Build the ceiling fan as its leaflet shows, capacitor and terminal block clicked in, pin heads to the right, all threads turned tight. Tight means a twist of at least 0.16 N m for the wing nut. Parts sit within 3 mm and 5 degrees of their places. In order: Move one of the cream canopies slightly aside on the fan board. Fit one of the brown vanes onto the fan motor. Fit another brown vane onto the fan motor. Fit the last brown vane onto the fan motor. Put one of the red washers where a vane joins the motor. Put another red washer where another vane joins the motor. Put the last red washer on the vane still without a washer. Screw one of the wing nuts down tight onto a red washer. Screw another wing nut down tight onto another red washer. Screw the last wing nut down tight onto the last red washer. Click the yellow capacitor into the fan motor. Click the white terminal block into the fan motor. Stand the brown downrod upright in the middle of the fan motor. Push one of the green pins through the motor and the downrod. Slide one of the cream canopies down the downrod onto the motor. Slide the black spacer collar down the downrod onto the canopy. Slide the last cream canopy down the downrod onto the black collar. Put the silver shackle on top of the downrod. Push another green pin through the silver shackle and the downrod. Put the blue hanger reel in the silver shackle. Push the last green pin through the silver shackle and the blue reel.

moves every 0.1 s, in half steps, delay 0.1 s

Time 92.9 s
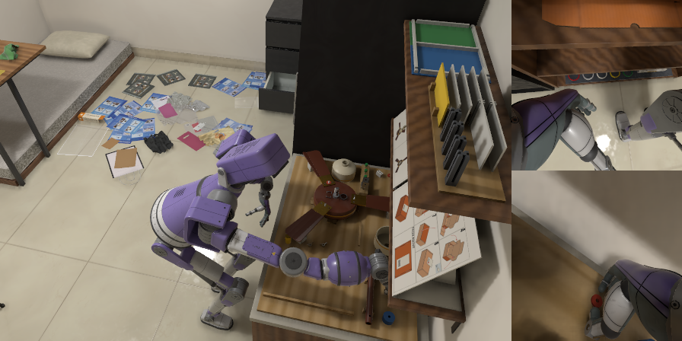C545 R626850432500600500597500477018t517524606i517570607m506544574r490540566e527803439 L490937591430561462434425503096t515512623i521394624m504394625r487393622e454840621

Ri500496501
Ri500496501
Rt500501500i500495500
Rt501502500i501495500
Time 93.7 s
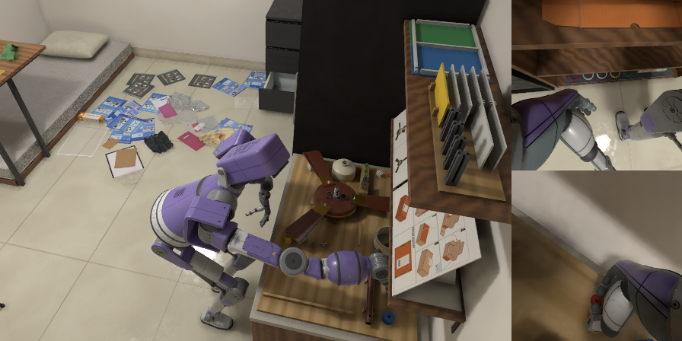C545 R626849432500600500597500477008t518530607i518562608m506544574r490540566e527803439 L490937591430561462434425503096t515512623i521394624m504394625r487393622e454840621

hold
Rt500504499i501495499m500500497r500500497
Rm500500497r500500497
Ri501495498m500500497
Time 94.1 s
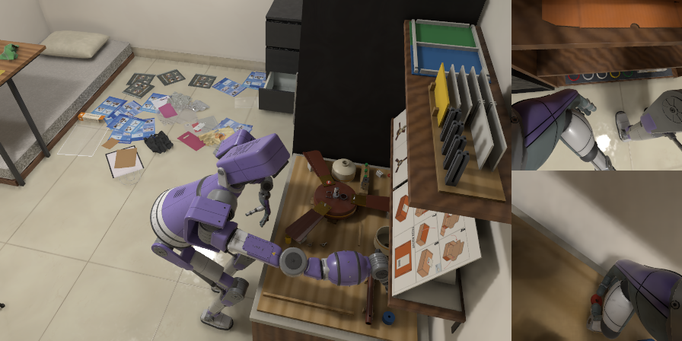C545 R626850433500600500597500477008t518530606i518562608m507544571r490540563e527803439 L490937591430561462434425503096t515512623i521394624m504394625r487393622e454840621

R497500501m500500497r500500497
R481494506
R465484510m500500497r500501498
R455468516
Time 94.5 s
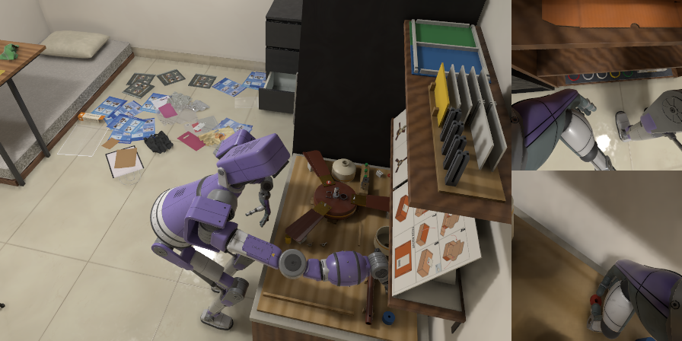C545 R624849433500600500597500477007t517530607i518561608m507544567r490540559e526804436 L491937591430560462434425503096t515512623i521394624m504394625r487393622e454840621

R450454525
R452446531t501504498m500501499r500501499
R454442530501498503500e478480465
R460442528501496503500
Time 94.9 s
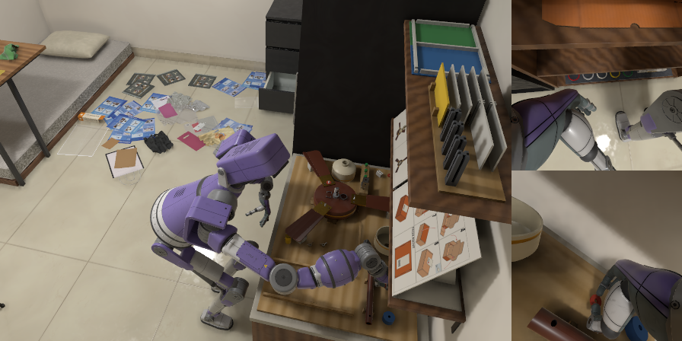C545 R614840438501600500597499477007t517530607i518561608m507544565r490542558e518805424 L490937591430561462434425503096t515512623i521394624m504394625r487393622e454840621

R460444528
R461444526500498500500
R461448526500496500500
R460446528
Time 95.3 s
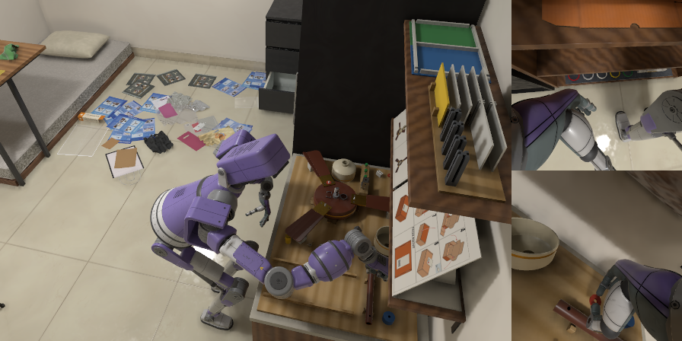C545 R605829444500600499598500479008t518531607i518561608m507545565r490542558e515801419 L491937591430561462434425503096t515512623i521394624m504394625r487393622e454840622

R458442532502496501500
R448430538502494501500
R438420544499494502500e493462492
R432416545499494502500e496456495
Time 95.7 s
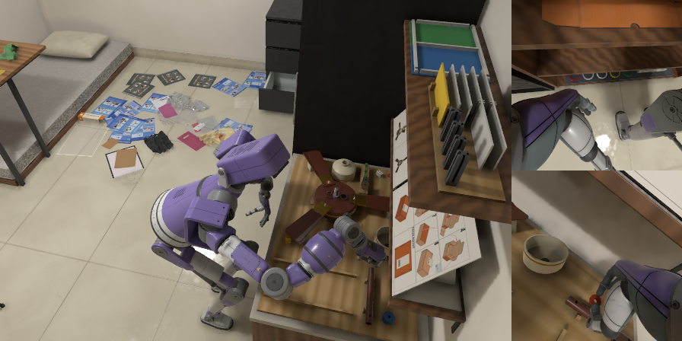C545 R595816450501600500598499483008t518531607i518561608m507545565r490542558e513797416 L491937591430561462434425503096t515512623i521394624m504394625r487393622e454840622

R431416547501492503500e498458499
R433420548502490501500e499456502
R433422552500488500500e500452504
R430426558500484500500e494438503
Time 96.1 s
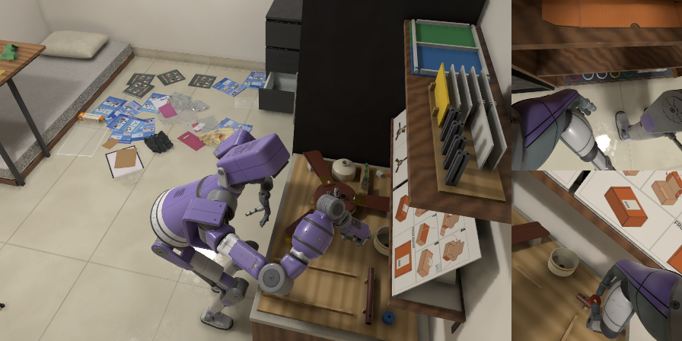C545 R580798460501600500599499488008t518531607i518561608m507545565r490542558e512788415 L490937591430561462434425503096t515512623i521394624m504394625r487393622e454840621

R435444560501480503500e486434501 Le502500501
R449470556501480503500e493454505
R468498555501480503500e506486510
R485526558502480501500e517510514
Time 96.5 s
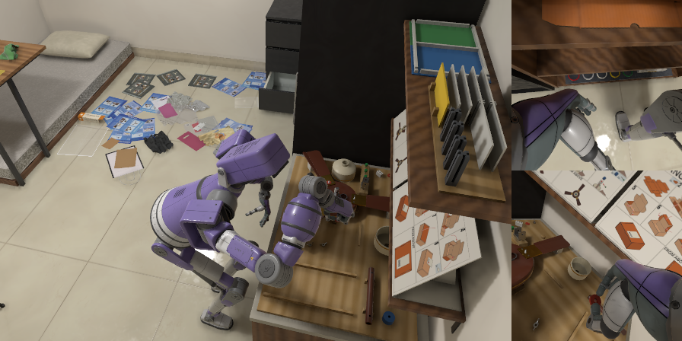C545 R566786472501600499600499501008t518531607i518561608m507545565r490542558e510776416 L490937591430561462434425503096t515512623i521394624m504394625r487393622e454840622

R495550563502480501500e521522516
R505568571500482500500
R513580577500484500500
R514582583500486500500
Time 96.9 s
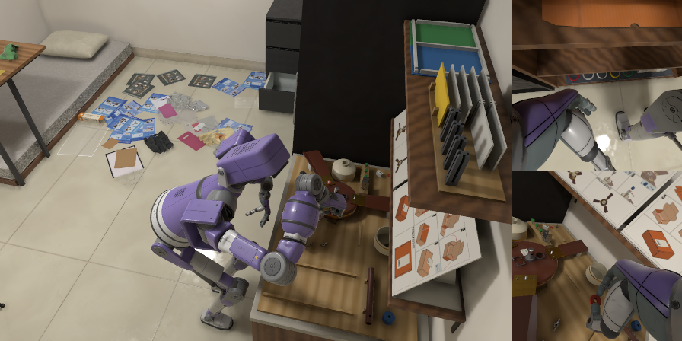C545 R565795486500600499599500515008t518531607i518561608m507545565r490542558e515780419 L490937591430561462434425503096t515512623i521394624m504394625r487393622e454840622

R513578585502488501500
R511572584502490501500
R511562576501494498500
R508550566501496498500
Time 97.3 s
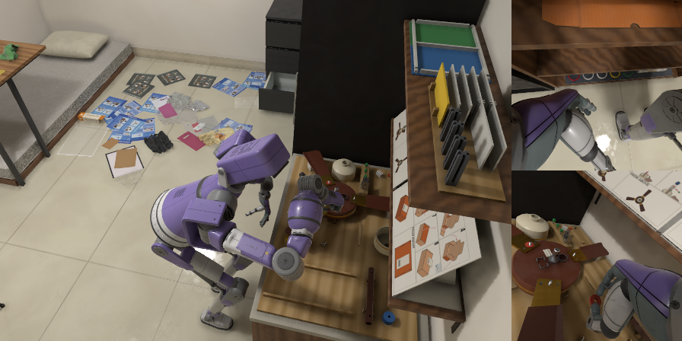C545 R567812504499600500597501525008t518531607i518561608m507545565r490542558e523788429 L491937591430561462434425503096t515512623i521394624m504394625r487393622e454840622

R503540556501496498500e520512538
R502538558500496500500
R503538565500496500500t499504497i500496499
R502532558
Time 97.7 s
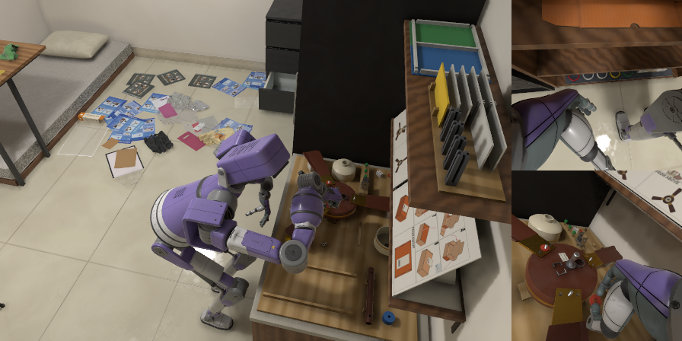C545 R568822518500600500596500528008t518531607i518561608m507545565r490542558e528792439 L490937591430561462434425503096t515512623i521394624m504394625r487393622e454840622

R500524541
R500512521
hold
hold
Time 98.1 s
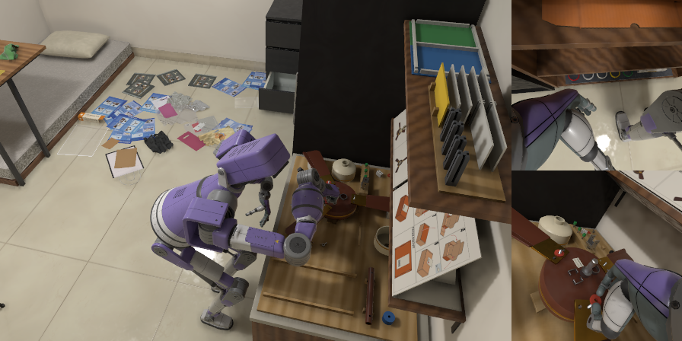C545 R568827527500600500596500528007t517531606i518562609m507545565r490542558e531795447 L490937591430561462434425503096t515512623i521394624m504394625r487393622e454840622

hold
R497508496502500496500
R496514495504500493500
R497516496
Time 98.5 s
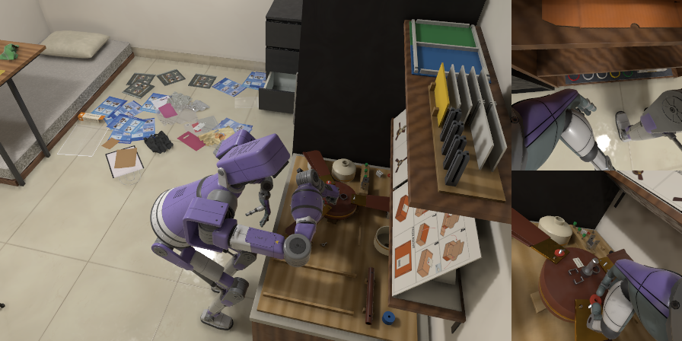C545 R568828527502600501596498528007t517531606i518562609m507545565r490542558e531795446 L491937591430561462434425503096t515512623i521394624m504394625r487393622e454840622

R499518497
R500520500
R502518501
R502510501t500502499i501495497
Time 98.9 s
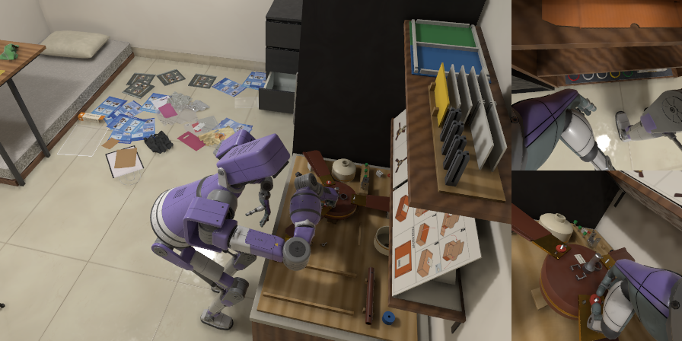C545 R568832527503600502596496528007t517532606i518562609m507545565r490542558e530798445 L491937591430561462434425503096t515512623i521394624m504394625r487393622e454840622

hold
hold
R500502500t500501499i500498499
Rt500500499i500500501
Rt500499500i500501501
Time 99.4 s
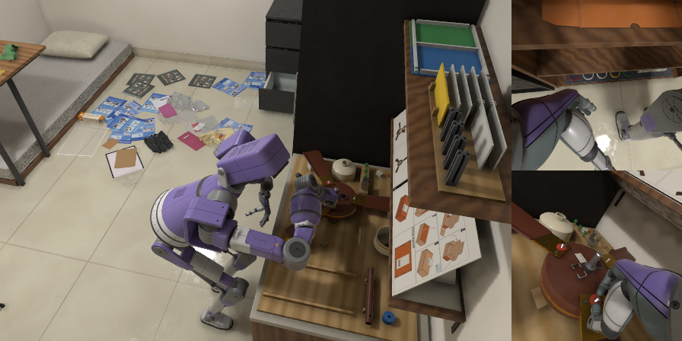C545 R568833527503600502596496528007t517531607i518562608m507545565r490542558e530799445 L490937591430561462434425503096t515512623i521394624m504394625r487393622e454840622

Rt500498500i500502501
Rt500497500i500503500
Rt500497500i500504500
Rt500496500i499506499m500499504r500499504
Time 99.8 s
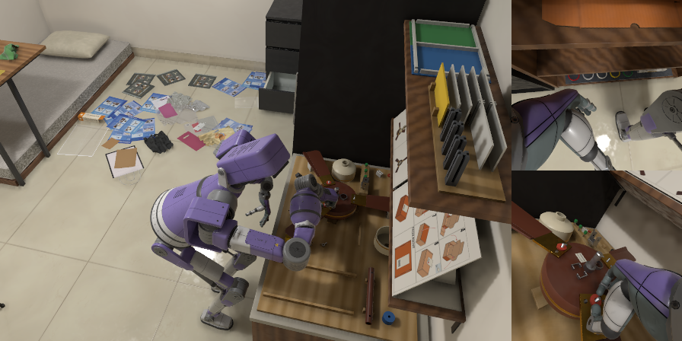C545 R568833527503600502596496528010t517529606i518564609m507545565r490542558e530799445 L491937591430561462434425503096t515512623i521394624m504394625r487393622e454840622

Rm500500506r500499505
Rm500500506r500499506
Rm500500505r500499504
Rm500499504r500499503
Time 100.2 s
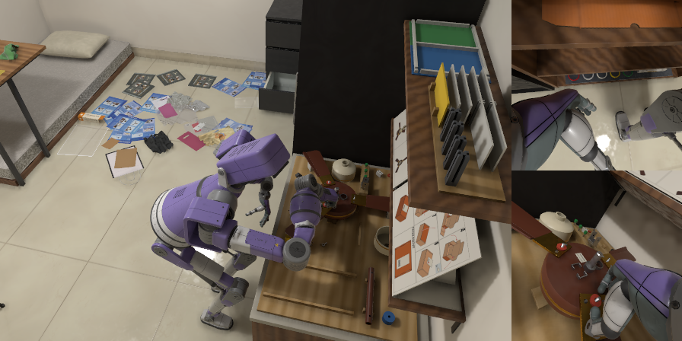C545 R568833527503600502596496528017t517525606i517569608m507544570r490541563e530799445 L491937591430561462434425503096t515512623i521394624m504394625r487393622e454840622

hold
Rr500500501
hold
hold
R500480500
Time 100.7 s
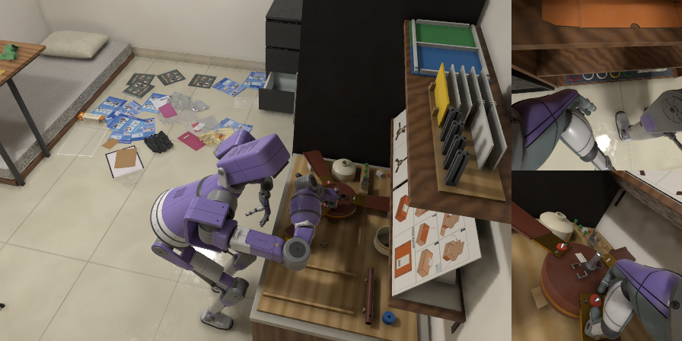C545 R568833527503600502596496528017t517525606i517569608m507543574r490540566e530799445 L491937591430561462434425503096t515512623i521394624m504394625r487393622e454840622

R498460495e500470496
R495452468497498496500
R492458439497496494500
R493470430498496495500
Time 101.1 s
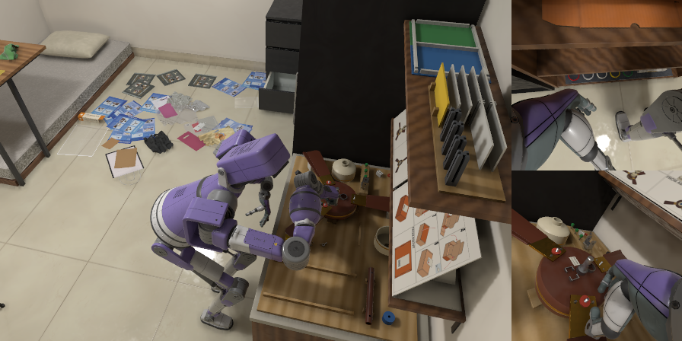C545 R567825522505600501595495529017t517525606i517569608m507543574r490540566e529794443 L491937591430561462434425503096t515512623i521394624m504394625r487393622e454840622

R493480433497496496500
R492484434496496495500
R492484432496496495500
R492486432496496495500e459492441
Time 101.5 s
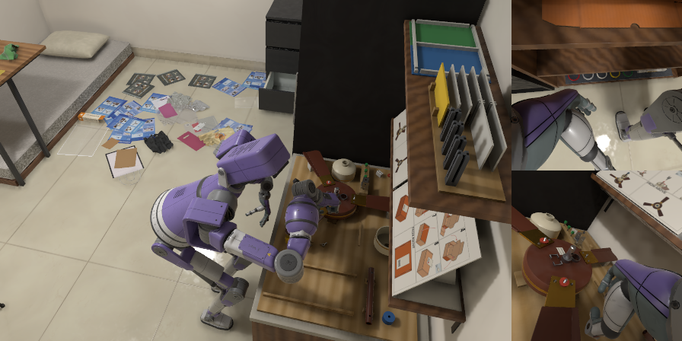C545 R566820507509600499594492533017t517525606i517569608m507543574r490540566e523793429 L491937591430561462434425503096t515512623i521394624m504394625r487393622e454840622

R492486432496496495500
R493486437496496495500
R493488437497496496500
R493486437497496496500
